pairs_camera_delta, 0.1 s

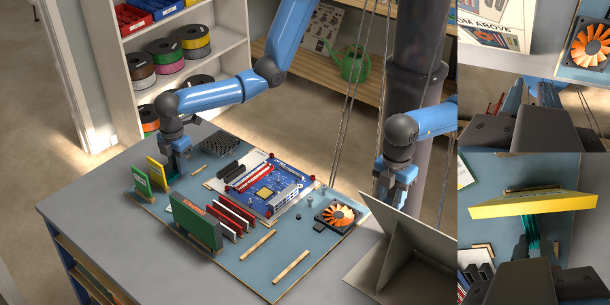R -148 45 1639, 9 77 63, -76 -35 54, 22. L 413 120 1396, 9 77 63, -71 -40 58, 38. Base. Camera 1088, -9 -77 -63

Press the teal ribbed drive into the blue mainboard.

R: position x=+13 y=-13 z=-14 rotation rx=-0.4 ry=-3.4 rz=-2.8 grip=-9 | L: position x=+0 y=+0 z=+0 | base forward=+0 left=+0 turn_left=+0.0
